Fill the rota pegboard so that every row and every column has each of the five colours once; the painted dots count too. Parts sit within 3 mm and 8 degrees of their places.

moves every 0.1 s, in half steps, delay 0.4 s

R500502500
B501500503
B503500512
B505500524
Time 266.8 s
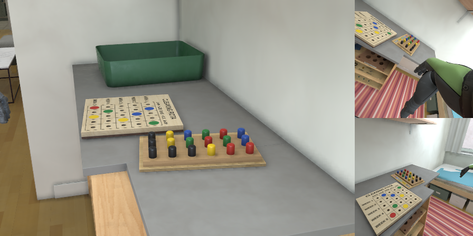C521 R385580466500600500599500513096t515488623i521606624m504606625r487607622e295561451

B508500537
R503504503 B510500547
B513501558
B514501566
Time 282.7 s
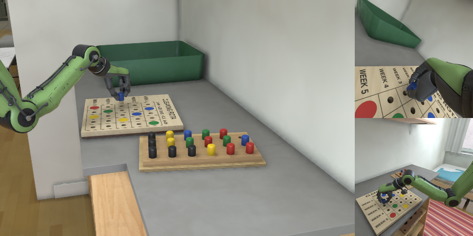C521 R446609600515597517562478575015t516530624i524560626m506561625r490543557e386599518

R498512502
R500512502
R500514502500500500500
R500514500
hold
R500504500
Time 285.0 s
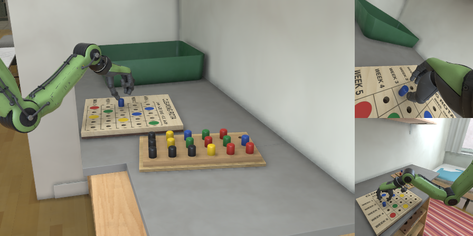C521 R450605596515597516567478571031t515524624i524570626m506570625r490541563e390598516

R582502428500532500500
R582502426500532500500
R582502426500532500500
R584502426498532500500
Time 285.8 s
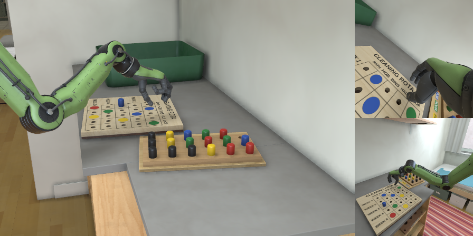C521 R486604564521598507592478532031t515524624i524570626m506570625r490541566e412590496

R582502428498528500500
R582502426498528500500
R582502428500526500500
R578502432500524498500
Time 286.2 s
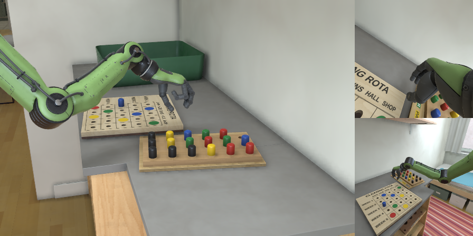C521 R503604548522597503597478511031t515524624i524570626m506570625r490541566e420583490

R571504437500520498500
R558508445498514500500
R544512457498510500500
R530514474
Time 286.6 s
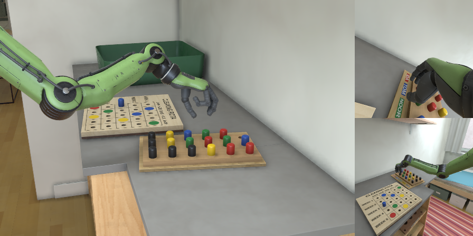C521 R518604536522598499597478495031t515524624i524570626m506570625r490541566e427576489

R518516486
R507512495500500498500
hold
hold
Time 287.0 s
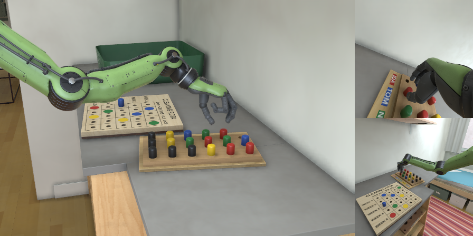C521 R528606526522598497597478488031t515524624i524570626m506570625r490541566e431572490

hold
R502518502500498500500
R502532502500496500500t500504500i500495500m500496500
R499540504500494500500t500505500i500494500m500495500
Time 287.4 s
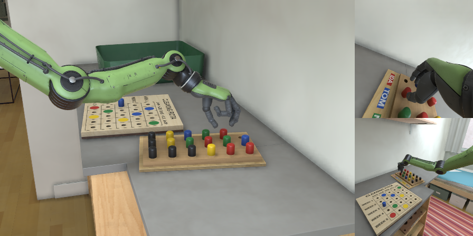C521 R529607525522597497597478488031t515524624i524570626m506570625r490541566e431572490

R499532504i500494500m500495500
R502522502500498500500t500504500i500494500m500495500
R502514502500498500500t500504500m500495500
Rm500497500
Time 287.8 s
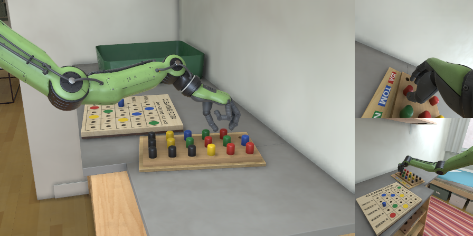C521 R529612525522597498597478490025t515527624i524566626m506567625r490541566e430573490

Rt500501499i499497499m500499499
Rt500505498i499495498m500498498r500500498
Rt501510497i499493498m500496498r500500497
R499496504500502500500
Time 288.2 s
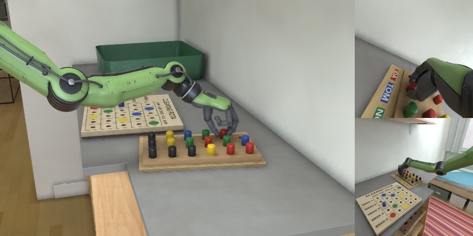C521 R529615525523597498597477492017t515530624i524562626m506562626r490541566e430573490

R499484504t501510498r500500497
R502464502500506500500t501510498m499496499r500500497
R497452506500506500500i498493498
R477446521r500500497
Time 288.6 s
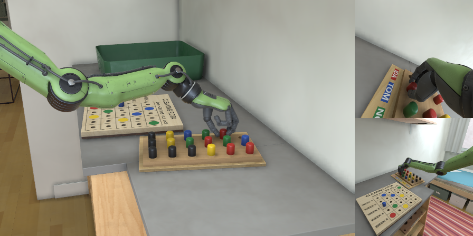C521 R529614526522597498597478491015t515531624i524560626m507561625r490541563e430573490

R452454540500498500500
R430470555500490500500t501511497i499494498r500501497
R417486566500484500500
R412498569500480502500
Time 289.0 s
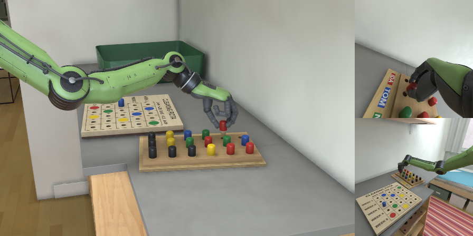C521 R527605527522597497597477488015t515531624i524560626m506561625r490541560e431572489

R412502571500476502500t501510497r500501498
R412506573500472500500
R411506575500470500500
R412506573500470502500r500501499
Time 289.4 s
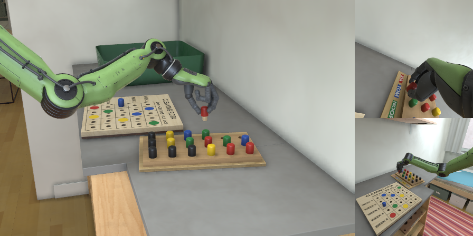C521 R511600539523597499597477498015t515531624i524560626m506560625r490542558e426578487

R412504573500470502500t501511497
R410504573500468500500
R410504573500466500500
R410504571500466500500
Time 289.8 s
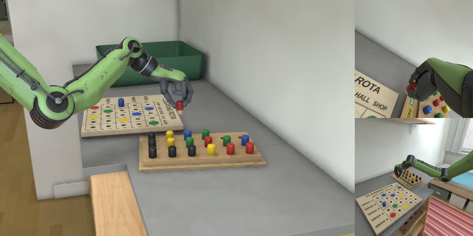C521 R493600552522597504596477518015t515531624i524560626m506561625r490543556e418585489

R410504571500466500500
R410506571500466502500
R410508571500468502500
R414512567502468502500
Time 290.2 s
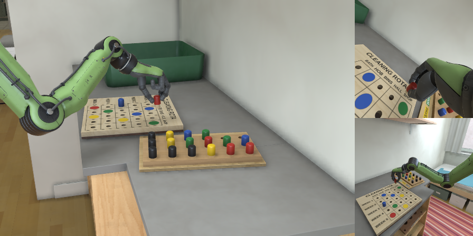C521 R475600567521597509589477540014t515531624i524560626m506561625r490543555e409592495

R423520560502470500500
R441528547500476500500
R457534533500484500500
R475534521500490500500
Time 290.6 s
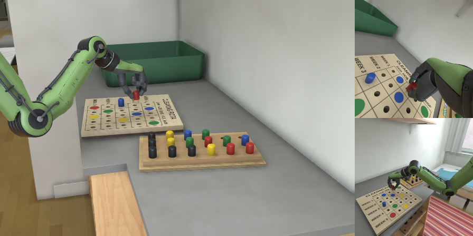C521 R457601580518598513577478559014t515531624i524560626m506561625r490543555e397598505

R487528510
hold
R498506502
hold
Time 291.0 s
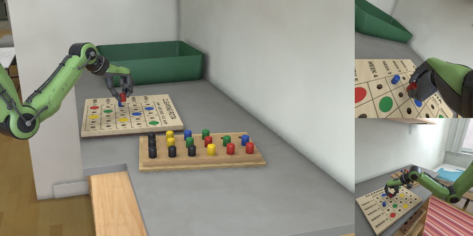C521 R448607588516597516568478569014t515531624i524560626m506561625r490543555e388600509

hold
R498506500500500500500
R498510500
R498514500
R500514502
R500514502
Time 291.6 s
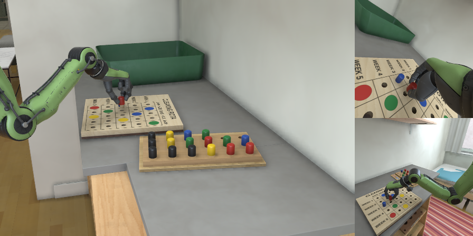C521 R447609588516597516568478569014t515531624i524560626m506561625r490543555e387601508

R500514502
R498510500
hold
hold
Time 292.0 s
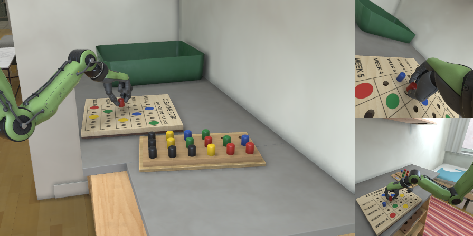C521 R447611588516597516568478569014t515531624i524560626m506561625r490543555e386601508

hold
R500508500500500500500
R500514500t501508498i499495499m500498500
R500516500t500503500i500498500m500499500
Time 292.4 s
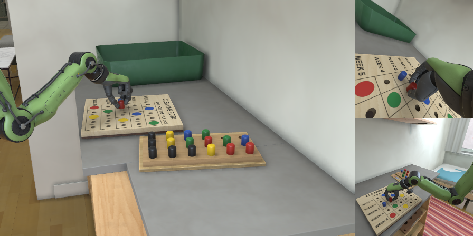C521 R447612588516597516568478570014t515531624i524560626m506561625r490543555e386601507

R500512502t500499500i500501500m500501500
Rt500498500i500502500m500502500
R500502500t500497499i500503499m500503499
R500492500t500496500i500504500m500504500
R500478498t500495500i500508500m500507500r500498504
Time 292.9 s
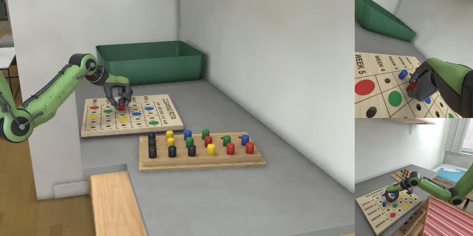C521 R447614588516597516568478570016t515530624i524561626m506561625r490543555e385601507

R509462491500504500500i500506500r500497506
R523454481500510500500r500498508
R546464460500520500500
R566480440500528500500m501500500r500500504
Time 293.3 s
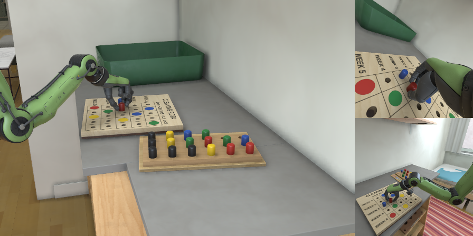C521 R447613588516597516568478570023t514527624i524565626m506565625r490543555e386601507

R578492430500534500500
R582498426500534500500r500500502
R582500426500534500500
R580502426500534500500
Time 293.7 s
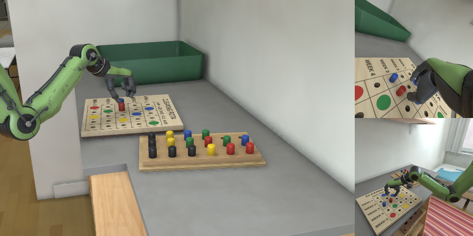C521 R456605580518597514577478560031t514524624i524570625m506570625r490541564e395599503

R582502426500534500500
R582502426500534500500
R582502426500534500500
R580502426498534500500
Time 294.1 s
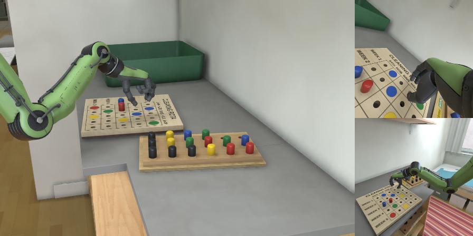C521 R471604567520598510588478542031t514524624i524570625m507570625r490541566e407594492

R580500428498534500500
R582500426500534498500
R582502426500532498500
R582502426500530500500
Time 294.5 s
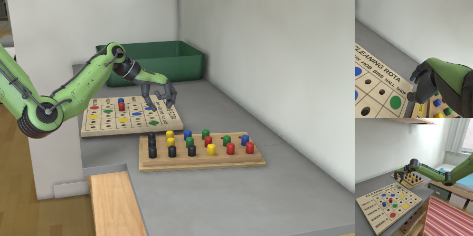C521 R490604549522598504596478517031t514524624i524570625m507570625r490541566e416587484

R580502428498530500500
R580502428500528500500
R578502432500522498500
R571504435500518498500
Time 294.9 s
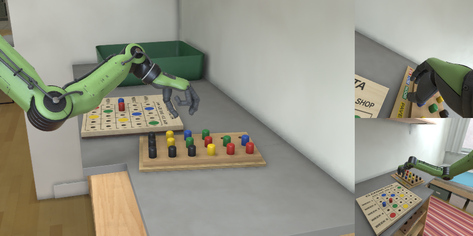C521 R507604534522598499597478494031t514524624i524570625m507570625r490541566e423580482

R558508445498512500500
R544512457498508500500
R528514473
R516516486
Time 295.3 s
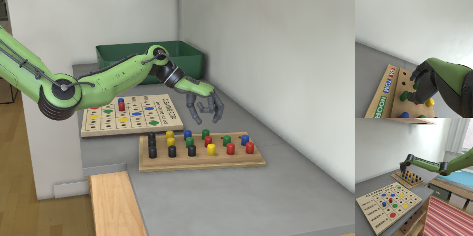C521 R521604521522598495595478479031t514524624i524570625m507570625r490541566e429573483

R507512495
hold
hold
hold
